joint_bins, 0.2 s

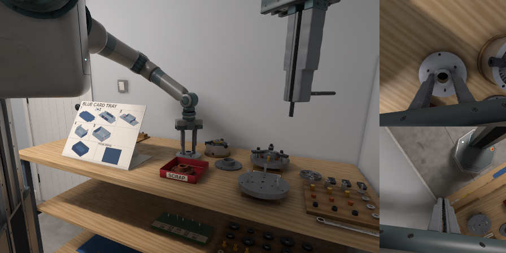R joints 115 71 -104 132 -78 92 -123, 426 -358 371, 0 0 -100, -6 100 0, 4. L joints 74 55 -110 99 74 -60 -43, 537 374 31, 0 0 -100, 100 -5 0, 44. Torso joints 897. Base. Camera 167 -599 390, 35 91 -21, 93 -36 1

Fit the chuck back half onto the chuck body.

128 128 128 128 128 128 128 0 130 129 129 130 129 126 128 67 128 128 128 128
